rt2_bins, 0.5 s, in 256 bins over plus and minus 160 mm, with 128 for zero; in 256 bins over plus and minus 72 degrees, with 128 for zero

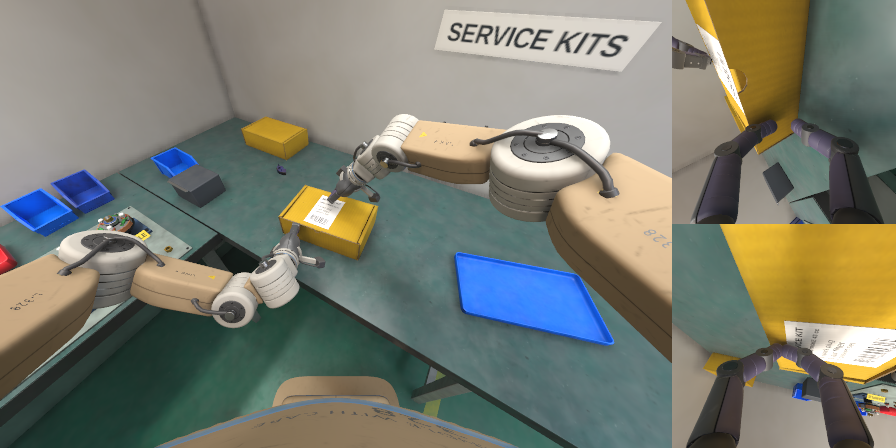R 613 8 889, 43 41 -80, -83 52 -19, 0, tips 0 -8 145, 0 3 144. L 490 113 843, 85 2 -53, -52 20 -83, 15, tips 0 16 146, 0 -16 146. Base. Head 0 48. Camera 103 1 1331, 67 0 -75, 0 -100 0

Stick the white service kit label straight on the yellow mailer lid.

0 115 133 128 128 128 128 255 128 122 132 128 140 135 128 128 128 128 128 128 222 128 128 128 128 128 128 128 128 128 128 128
